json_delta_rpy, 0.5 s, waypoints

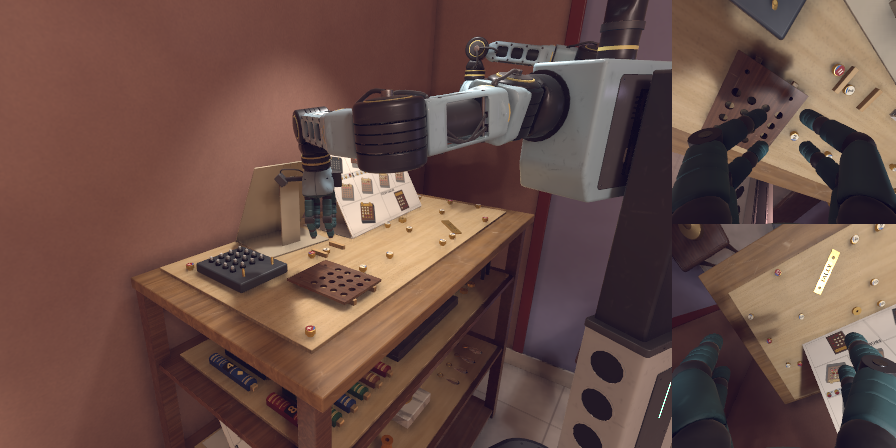R 552 -141 305, 0 0 -100, 0 100 0, 112, tips 19 -66 131, 19 66 131, -19 66 131, -19 -66 131. L 323 466 129, 3 -11 -99, 85 -52 9, 30, tips 19 22 131, 19 -24 132, -19 -24 132, -19 24 132. Base. Camera -429 790 418, 86 -40 -33, -43 -90 0

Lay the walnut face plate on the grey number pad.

{"right": {"position": {"x": -0.6, "y": -0.8, "z": 0.3}, "rotation": {"roll": 0.0, "pitch": -0.1, "yaw": 0.0}}, "left": {"position": {"x": -65.5, "y": 9.5, "z": -61.4}, "rotation": {"roll": 6.1, "pitch": 2.0, "yaw": 11.5}, "grip": 0.20, "thumb": {"thumb_x": 0.0, "thumb_y": -3.2, "thumb_z": -0.1}, "index": {"index_x": 0.0, "index_y": 4.2, "index_z": -0.1}, "middle": {"middle_x": 0.0, "middle_y": 4.2, "middle_z": -0.1}, "ring": {"ring_x": 0.0, "ring_y": -4.4, "ring_z": -0.1}}, "base": {"forward": -0.1, "left": -0.2, "turn_left": 0.0}}
